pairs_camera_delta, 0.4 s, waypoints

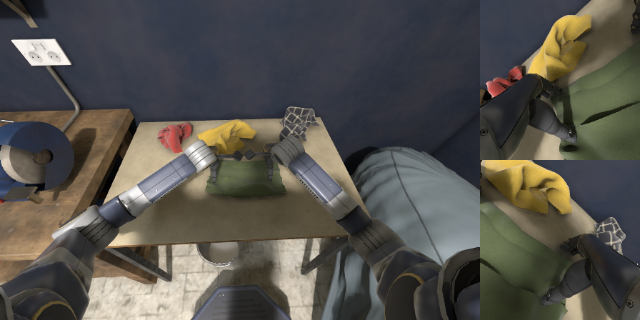R 109 20 751, 1 63 77, -6 -77 63, 96, tips 15 -10 123, 21 103 125, 4 104 125, -12 103 122, -28 102 104. L -97 30 740, 0 62 78, 5 78 -62, 87, tips 15 7 125, 20 -92 128, 4 -100 126, -13 -96 121, -28 -97 106. Base. Head -3 50. Camera 1402, 0 -64 -77

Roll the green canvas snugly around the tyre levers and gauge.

R: position x=+0 y=-6 z=-5 rotation rx=-0.6 ry=+0.2 rz=+0.3 grip=-3 thumb thumb_x=+0 thumb_y=+5 thumb_z=+1 index index_x=+0 index_y=+0 index_z=+0 middle middle_x=+0 middle_y=-1 middle_z=+0 ring ring_x=+0 ring_y=+0 ring_z=+0 little little_x=+0 little_y=+0 little_z=+0 | L: position x=-1 y=-4 z=-3 rotation rx=+0.1 ry=-0.1 rz=+0.2 grip=+1 thumb thumb_x=+0 thumb_y=-1 thumb_z=+1 index index_x=+0 index_y=-7 index_z=-2 middle middle_x=+0 middle_y=-1 middle_z=+0 ring ring_x=+0 ring_y=+0 ring_z=+0 little little_x=+0 little_y=-1 little_z=+0 | base forward=-1 left=+0 turn_left=+0.0 | head pan=-0.6 tilt=-0.1
